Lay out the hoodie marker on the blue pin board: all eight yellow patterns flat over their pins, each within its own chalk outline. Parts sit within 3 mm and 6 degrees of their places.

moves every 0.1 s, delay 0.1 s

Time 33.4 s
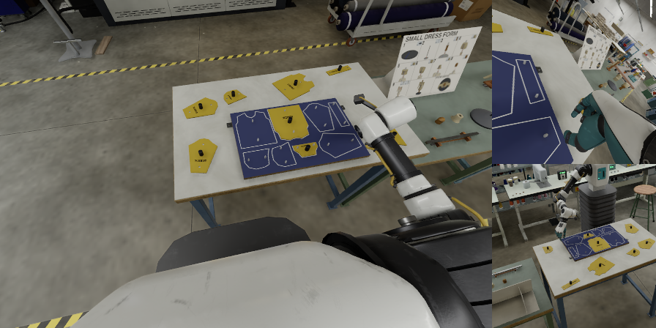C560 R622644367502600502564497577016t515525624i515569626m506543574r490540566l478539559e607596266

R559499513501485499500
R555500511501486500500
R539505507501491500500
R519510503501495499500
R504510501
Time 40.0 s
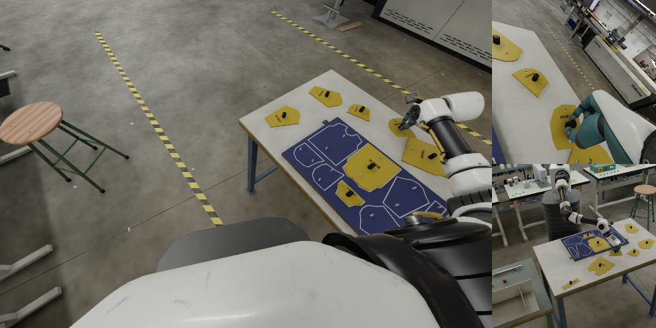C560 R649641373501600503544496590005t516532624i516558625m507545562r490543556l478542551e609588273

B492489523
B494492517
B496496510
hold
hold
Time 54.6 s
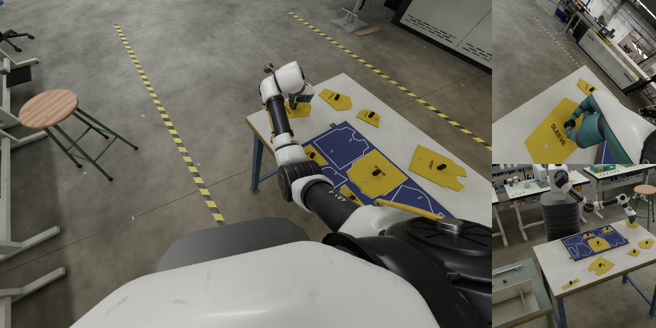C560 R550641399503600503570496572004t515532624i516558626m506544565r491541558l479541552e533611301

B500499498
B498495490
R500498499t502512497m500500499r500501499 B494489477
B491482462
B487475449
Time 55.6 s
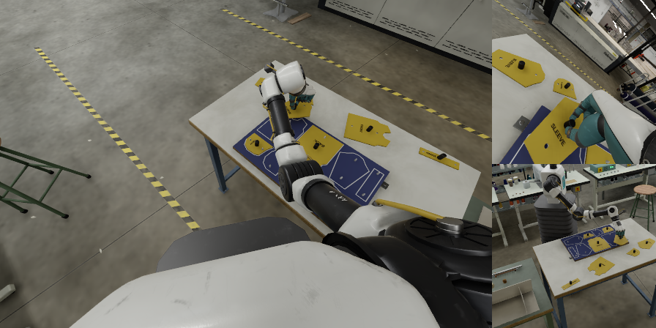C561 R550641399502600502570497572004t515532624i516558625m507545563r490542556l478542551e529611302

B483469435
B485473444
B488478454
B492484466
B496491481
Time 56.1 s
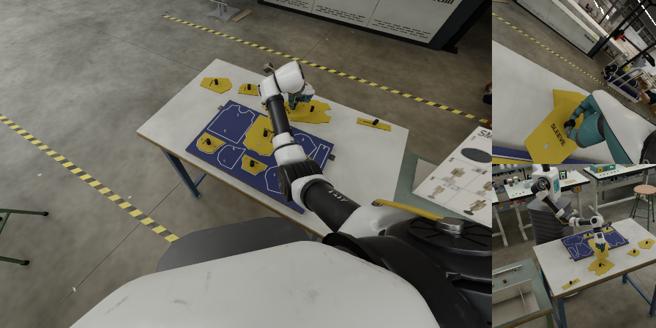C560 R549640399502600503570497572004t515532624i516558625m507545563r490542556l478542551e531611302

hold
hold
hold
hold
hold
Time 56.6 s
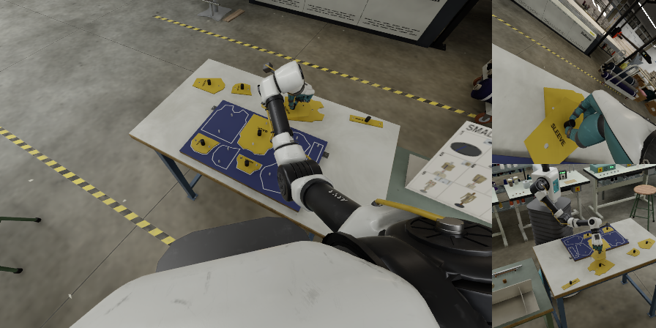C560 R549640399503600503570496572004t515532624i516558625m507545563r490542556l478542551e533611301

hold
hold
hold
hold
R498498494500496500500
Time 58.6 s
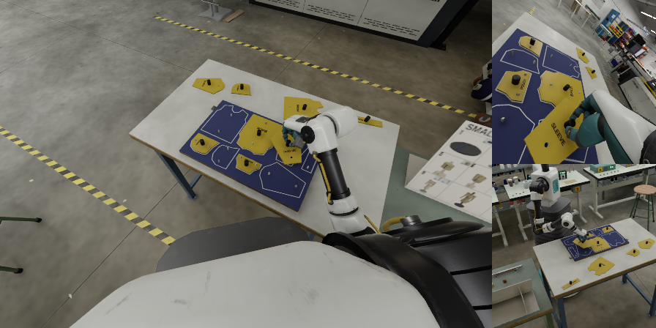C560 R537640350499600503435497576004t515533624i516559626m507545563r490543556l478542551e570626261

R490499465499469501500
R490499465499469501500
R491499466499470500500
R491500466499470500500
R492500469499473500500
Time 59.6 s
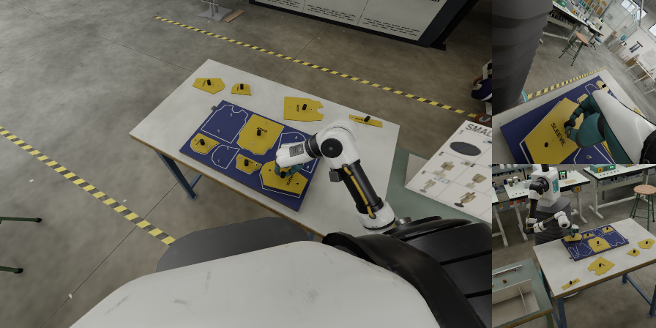C560 R530644323497600500400497505004t515533624i516559626m507545563r490543556l478542551e584619255

R499504501
R499502501
hold
R499499500
hold
hold
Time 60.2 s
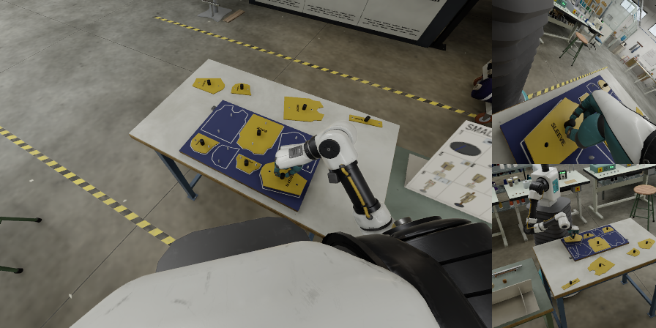C560 R531645323497600500400497505004t515533624i516559626m507545563r490543556l478542551e584620254

hold
Rt500507498i501490497
R498499501
hold
hold
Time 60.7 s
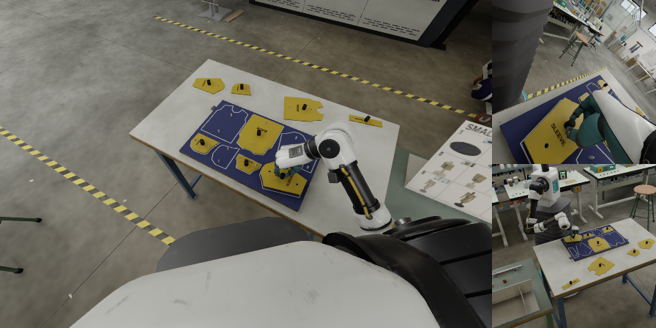C560 R530645323497600500400497505004t515532624i516559626m507545563r490543556l478542551e583620254

hold
R499500500
R500500500500499502500
R500501501500498503500
R500501501500498503500
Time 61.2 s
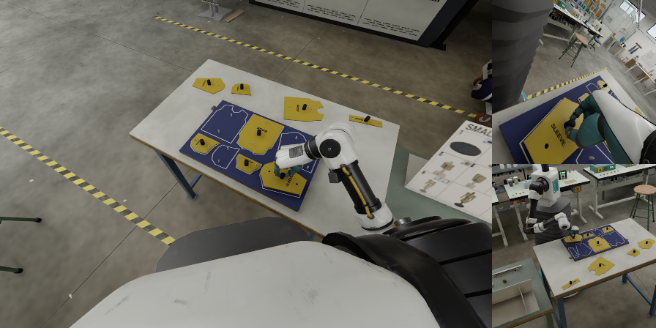C560 R531646323494600500400494504005t515532624i516559626m507545563r490543556l478542551e585619255

R499502501500499503500
R499503500
R499504500
R499504500
R499504500
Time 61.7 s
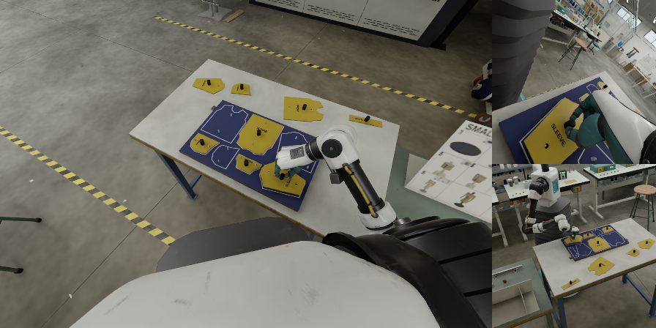C560 R531648323492600500400492503005t515532624i516559626m507545563r490543556l478542551e586619254

R499504500
R499505500
R499504500
R499503500
hold
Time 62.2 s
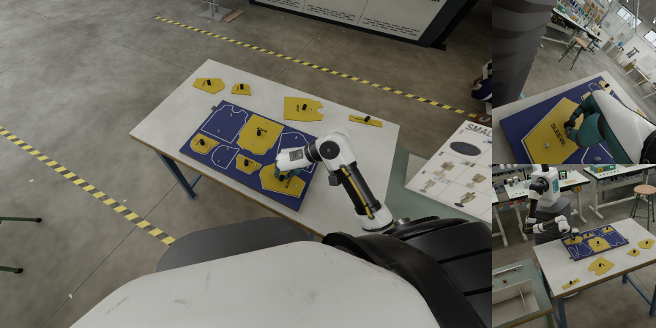C560 R531650323492600500400492503005t515532624i516559626m507545563r490543556l478542551e585619253

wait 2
R499500500t501504499i501496499
R499499500t499500500i500499500
Rt500498500i500502500
R499498500t500496500i499504500
R499497500t500492500i499510499m500500502r500499502l500499501
R499495500m500497504r500498506l500499503
R498491500t500498500i500505499m500500505r500499504l500499503
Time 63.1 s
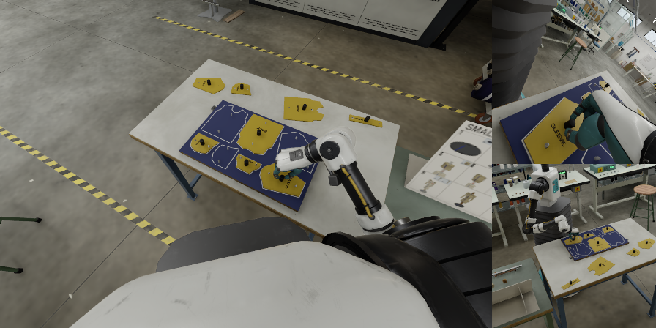C560 R531650323492600500400492503012t515528624i515564626m507545563r490543556l478541551e585619253

R500487503500501500500i500501500m500500504r500497504l501498506
R512485516500509499500m500500506r500499505l500500503
R526486531500519499500m500500505l500500503
R537491541500526499500m500500505r500501503l500500502
R542497545500529500500i500499500l501499503
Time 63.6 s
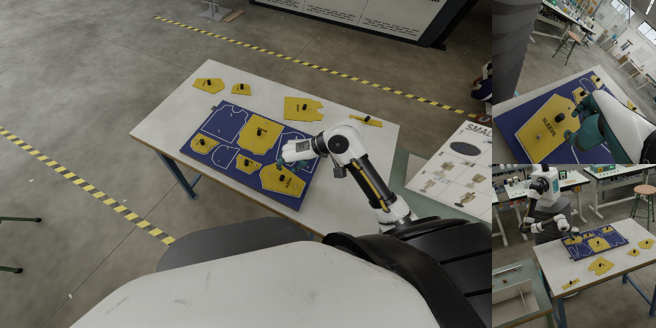C560 R539644332493600501403493521016t515526624i515569625m507543572r490540564l478540557e599608258

R544499545501529500500r500500501l501500501
R546499544501529499500l501500501
R547499542500529498500
R549499541500529499500
R550499539500528499500
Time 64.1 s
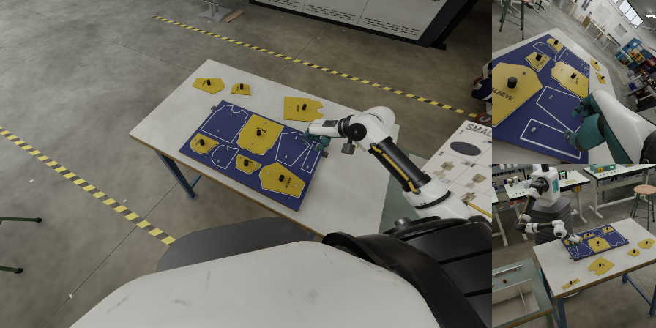C560 R563643355495600504427494568015t515526624i515569625m507543574r490540566l479539560e607597263

R552499539500528499500
R552499537500527499500
R553499536500527498500
R553500534500526498500
R554500532499526499500
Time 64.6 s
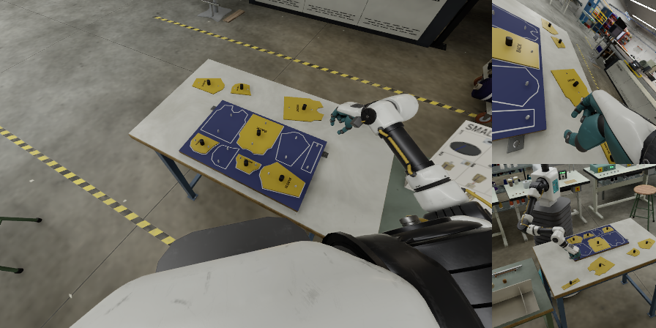C560 R592643375499600505468495595015t515526624i515569625m507543574r490540566l479539560e602599272

R555500531499526499500
R554499530500525499500
R551500527500522499500
R547500524500520499500
R534505517500516499500
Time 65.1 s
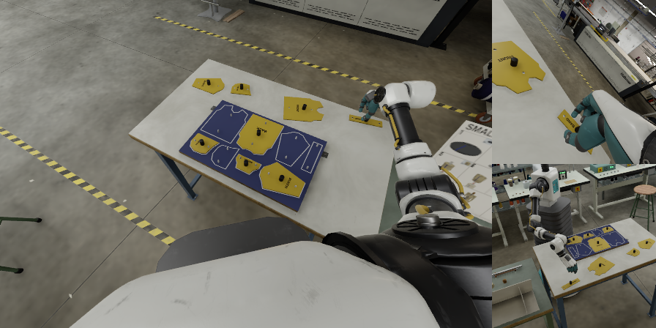C560 R621643391500600504512496599015t515526624i515569625m507543574r490540566l479539560e592597291

R518510509500509499500
R507510502500504498500
R501505499
hold
hold
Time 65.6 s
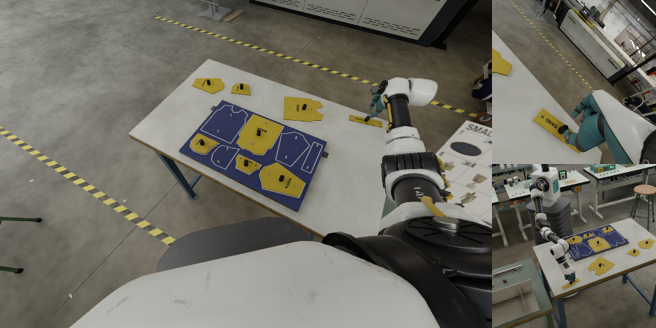C560 R630647395502600504524496597015t515526624i515569625m507543574r490540566l479539560e588596298

R498498499
hold
R498498498
R499501495
R500505494500500501500
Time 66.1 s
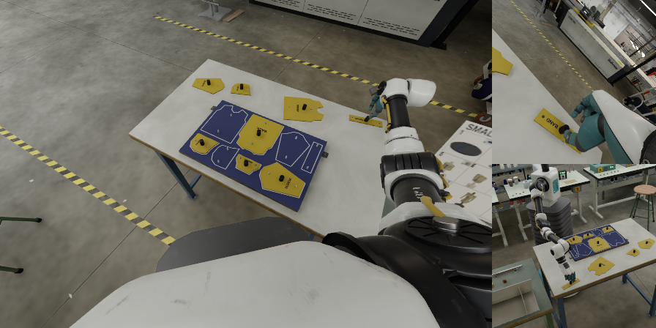C560 R629648395502600504524496597015t515526624i515569625m507543574r490540566l479539560e588596297

R500510496t501505499i501495499m500500499r500500499l500500499
R499512498t500504500i500496500m499500500r499500500l500499500
R498510498i500496500
R498505498500500500500t500502501i500498501m500500501r500500501
R498501498t500503500i500496500
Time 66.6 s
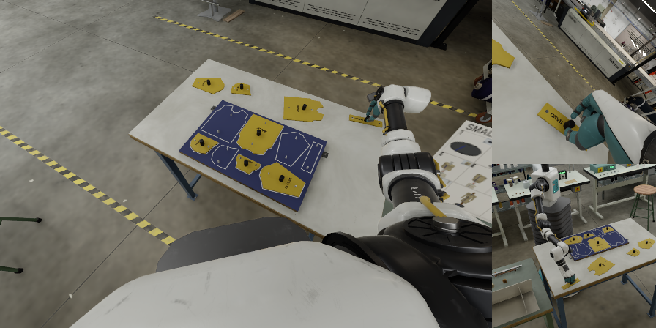C560 R630654394501600503524497597009t515530624i515564625m506543574r490540566l479539560e587596298

Rt500503500i500495500l500501500
Rt500504500i501495500
Ri500497500
Rt500503499i500497499r500500499
R499497498t501507498i501492497m500500498r500500498l500500498
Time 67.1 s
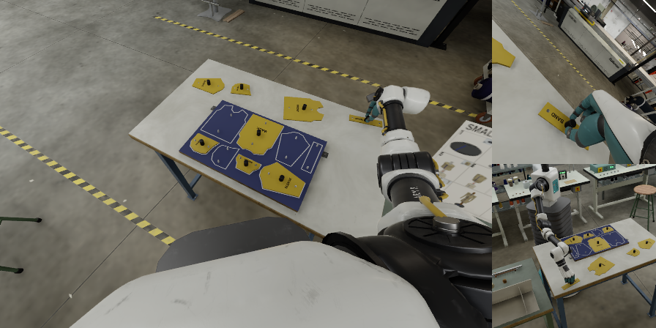C560 R630654394501600503524496597005t515532625i515561626m507543574r490540566l479539560e586596298

R499494498t501510497i502489496m500500497r500500497l501500497
R499490498t501510497m500500497r500500497
R499483498t501512497i502490497m500500497r500500497l501501497
R499478498m500500497r500500497
R499475499m500500497r500500497l500500498
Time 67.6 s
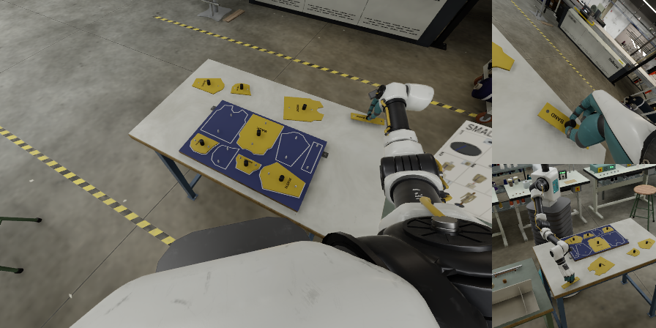C560 R630648394501600503524496597004t515533624i516560625m507544570r490540562l479540555e588596296

R499477499m500500497r500500497l500500498
R499481498
R499486498i501489496m500500497r500501497l500501498
hold
Rm500500497l500501498
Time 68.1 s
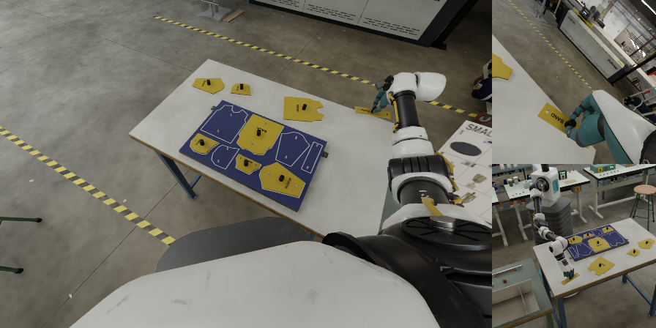C560 R630641394501600504524496597004t515533624i516560625m507544566r490540558l479541553e591595295

hold
Rm500501498r499501499
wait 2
R499497497r500502499
R499496497
hold
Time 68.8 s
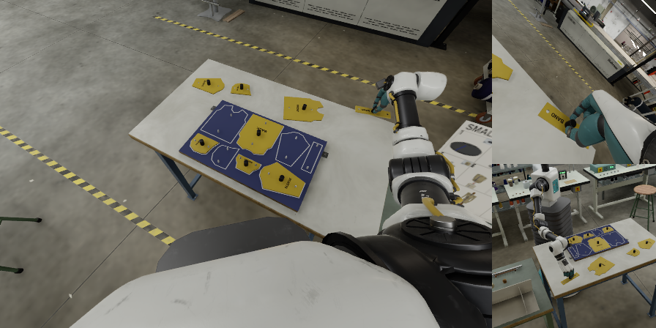C560 R630640394501600503524497597004t515533624i516560625m507545563r490543556l478542551e591595295

hold
hold
B501502499
B504508497
B508515493
B512523490
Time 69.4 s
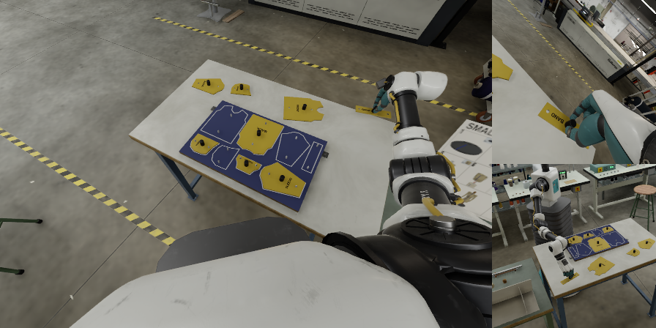C560 R629640394500600504524496597004t515533624i516560625m507545563r490543556l478542551e590595295

B516530487
B520536485
B523542482
B526547480
R499499499 B529552478
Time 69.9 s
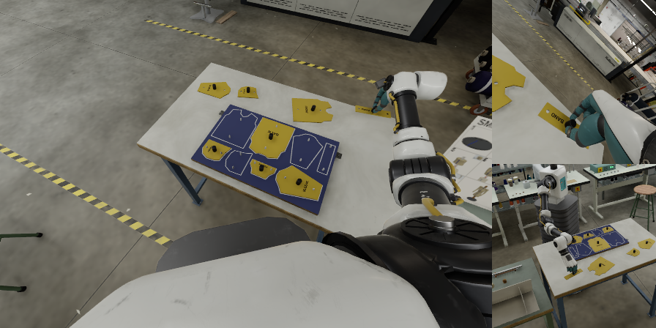C560 R629640394501600503524496597004t515533624i516560625m507545563r490543556l478542551e591595295

B531555476
B532559474
B533560474
Rt502511496i501490497 B535563473
B536563473
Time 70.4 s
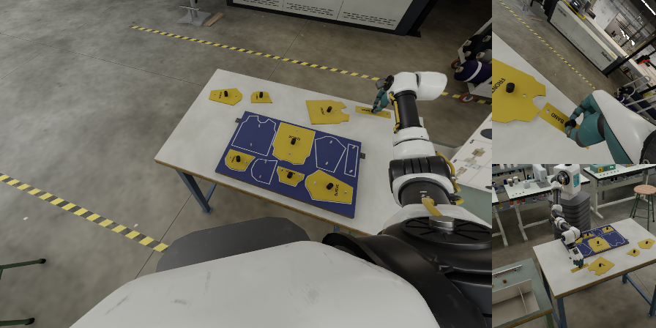C560 R629640394501600504524496597004t515533624i516560625m507545563r490543556l478542551e591595295

B535562473
B534561473
B532559474
B531557475
B529553477
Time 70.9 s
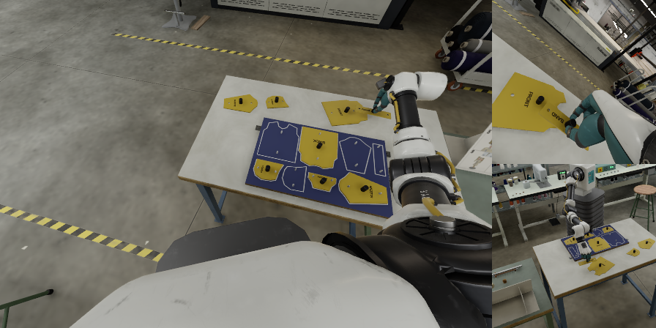C560 R630640394501600503524497597004t516534624i516560625m507545563r490543556l478542551e592595295

B527548479
B524543481
B521538484
B517531487
B514525489
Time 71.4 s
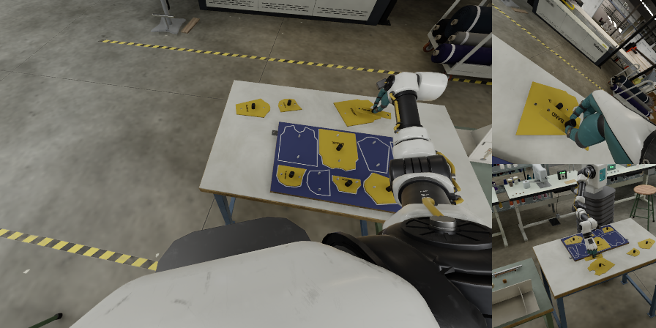C560 R630640393501600503524497597004t516534624i516560625m507545563r490543556l478541551e592595294

B509517492
B505511496
hold
hold
hold
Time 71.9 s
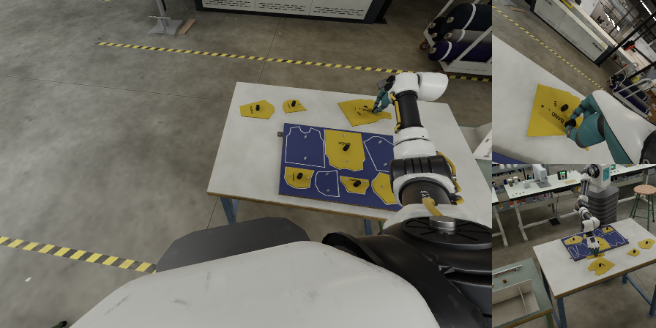C560 R630640393501600503524496597004t516534624i516560625m507545563r490543556l478541551e592595295

hold
hold
hold
hold
hold
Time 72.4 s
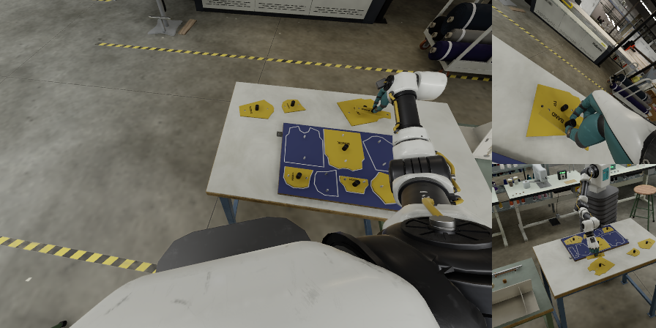C560 R630640394501600503524497597004t516534624i516560625m507545563r490543556l478541551e592595295

R501498494500504500500
R504498488500509500500t501509498
R509498477500518500500
R512497469500525500500t501508498i502490497
R514497464500529500500i502491497
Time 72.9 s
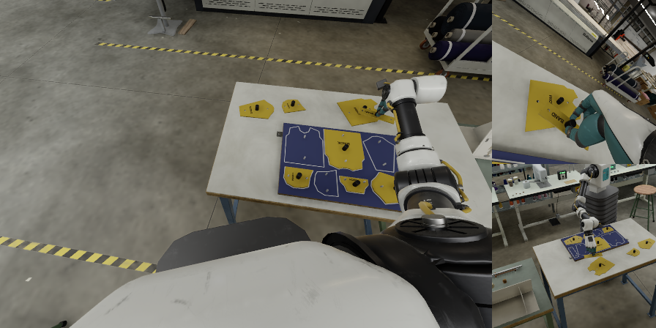C560 R633640385501600503547497588004t516533624i516560625m507545563r490543556l478541551e596598285

R515497464500531500500
R515498464500532500500i501492497
R515499464500532500500
R515499464500531500500
R515498464500531500500i501492498
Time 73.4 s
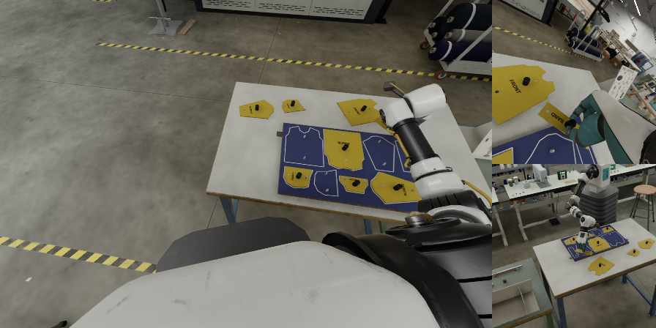C560 R641640367503600502587496549004t516533624i516560625m507545563r490543556l478541551e604597272

R516498464500532500500
R515498464499531501500
R513499468499528501500
R511500473499524500500
R507505482500516500500
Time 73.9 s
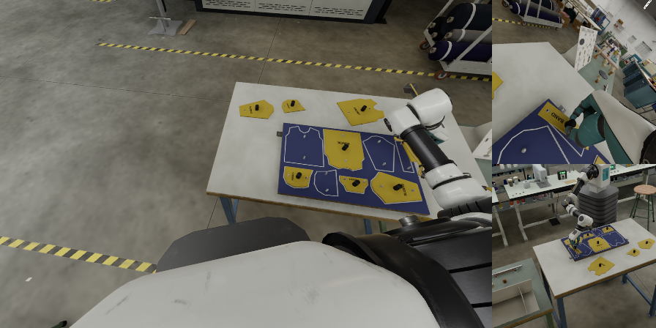C560 R649640349504600500600496499004t516533624i516560625m507545563r490543556l478541551e608593268

R503509491500507500500
R500509496
R499506499
R498503500
hold
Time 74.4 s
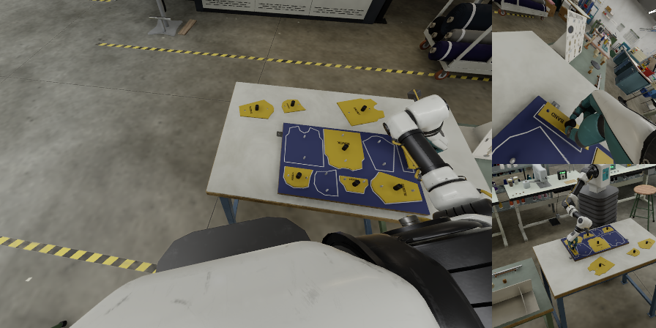C560 R650645347504600500600496492004t516533624i516560625m507545563r490543556l478541551e607595268

R499499499
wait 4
R499498500
hold
R499499500
hold
R499498500
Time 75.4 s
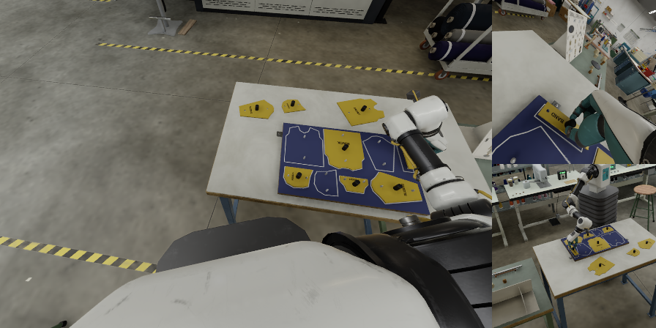C560 R650645347504600500600496492004t516533624i516560625m507545563r490543556l478541551e606596269

hold
R499498500500501500500
R499499500500502500500
R498500500499503499500
R498502500
R499503499
